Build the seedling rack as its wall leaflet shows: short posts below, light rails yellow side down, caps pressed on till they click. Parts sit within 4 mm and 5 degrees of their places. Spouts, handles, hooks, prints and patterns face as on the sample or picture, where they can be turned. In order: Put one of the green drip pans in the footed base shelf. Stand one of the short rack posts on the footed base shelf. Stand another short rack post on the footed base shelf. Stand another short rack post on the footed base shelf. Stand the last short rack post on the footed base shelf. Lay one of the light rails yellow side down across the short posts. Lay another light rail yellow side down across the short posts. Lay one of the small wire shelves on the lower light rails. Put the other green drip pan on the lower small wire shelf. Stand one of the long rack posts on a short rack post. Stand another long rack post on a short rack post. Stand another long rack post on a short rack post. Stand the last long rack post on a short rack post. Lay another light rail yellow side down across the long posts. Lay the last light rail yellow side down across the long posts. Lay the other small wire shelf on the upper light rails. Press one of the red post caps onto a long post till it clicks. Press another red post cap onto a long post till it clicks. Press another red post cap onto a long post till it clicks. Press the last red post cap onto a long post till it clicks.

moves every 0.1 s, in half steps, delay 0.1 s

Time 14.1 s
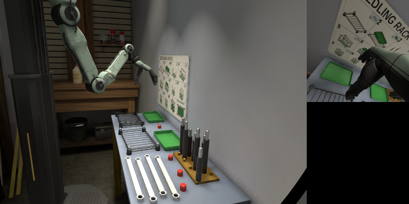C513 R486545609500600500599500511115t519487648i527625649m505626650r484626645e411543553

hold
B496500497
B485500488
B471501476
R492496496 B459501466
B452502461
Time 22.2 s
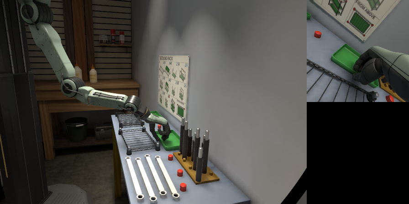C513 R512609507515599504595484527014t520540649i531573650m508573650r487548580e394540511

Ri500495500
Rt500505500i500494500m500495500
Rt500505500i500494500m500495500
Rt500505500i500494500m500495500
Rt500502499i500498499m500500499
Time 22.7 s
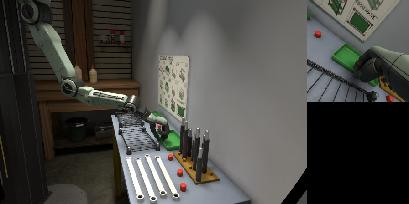C513 R512609507515599504595484527001t520546649i531566650m508566650r487548580e394540511

Rt501512495i498495497m500496497r500500498
Rt502523490i497490495m499491494r500500496
Rt503529487i497486494m499487493
Rt503527488i497486494r500500496
Rr500500497
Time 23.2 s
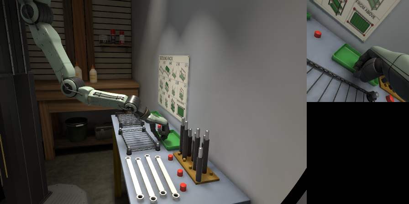C513 R512609507515599504595484527000t520549648i531565650m508565649r487548577e394540511

Rr500500497
Rr500500497
R502498502
Rr500501497
hold
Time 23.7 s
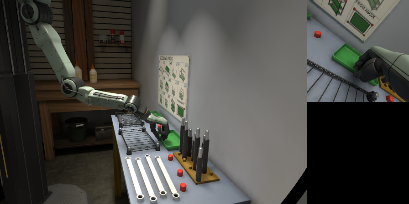C513 R512609507515599504595484527000t520549648i530565650m508565649r487548572e394540511

Rr500501497
hold
R498498500502500498500r500501498
R498494498502500494500
R498490498504500490500
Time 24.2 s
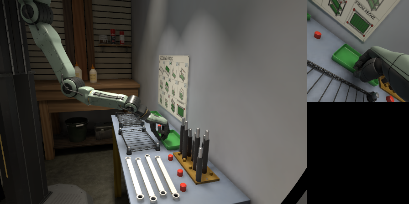C513 R512608508516599505595483527000t520549648i530565650m508565649r487550568e394540511

R496488500503500486500r500502499
R496484498505500482500
R496482498505500482500
R496470498503500486500
R496452500
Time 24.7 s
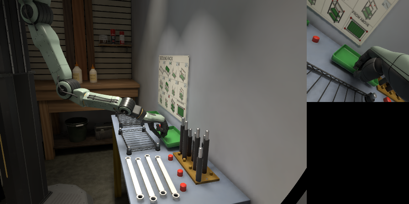C513 R512604507530595508591469526000t520549648i530565650m509565649r487552567e388542511

R490442498
R478440499502498500500
R460446498
R446454497500498500500
R430468497500498500500
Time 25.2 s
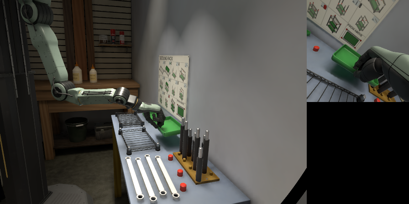C513 R505589507531594509591467527000t520549648i530565650m509565649r487552567e380545513

R416480496500496500500
R404492494
R400502495
R404512494502498500500
R414522496502496500500
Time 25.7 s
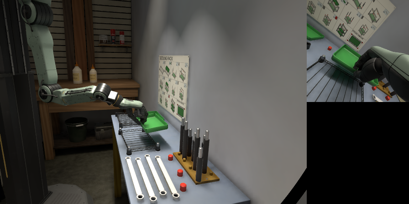C513 R481586506532594510590467529000t520549648i530565650m509565649r487552567e360549518

R430534497500496502500t504525489
R448544496
R468546497
R484540499
R494526498500498500500
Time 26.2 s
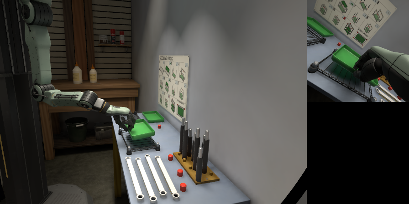C513 R466595505531594511589467530000t520549648i530565650m509565649r487552567e346549524

hold
hold
hold
hold
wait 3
R500502500498500506500
